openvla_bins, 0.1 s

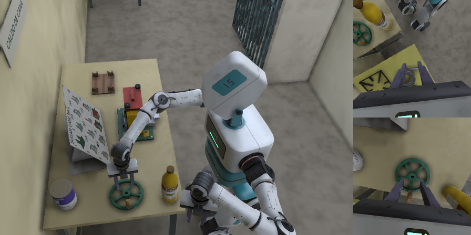R -243 318 1532, -4 68 74, 97 -16 20, 55. L 73 388 1232, -4 68 74, 98 17 -11, 39. Base. Camera 2251, 4 -68 -73

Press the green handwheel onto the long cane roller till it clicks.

128 129 129 128 128 128 110 128 128 128 128 128 128 77 128 128 128
